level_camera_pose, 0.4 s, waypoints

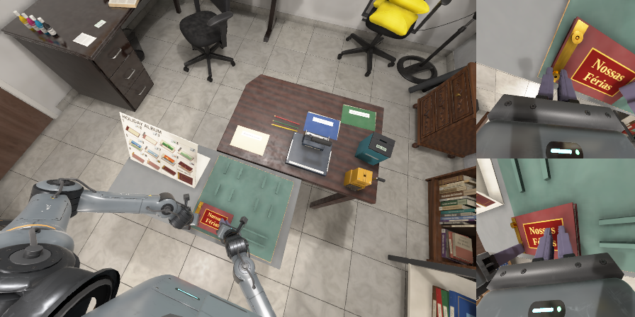R -69 925 26, -30 84 45, 82 47 -32, 14. L -220 928 42, 0 100 0, 99 0 -12, 14. Base. Camera 978, 0 93 36, 100 0 0
R483731256470584545582547468014 L445732260500600500599500488014 B500500500

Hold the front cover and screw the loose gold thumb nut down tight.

R483732256470584545582547468014 L445732260500600500557500418000
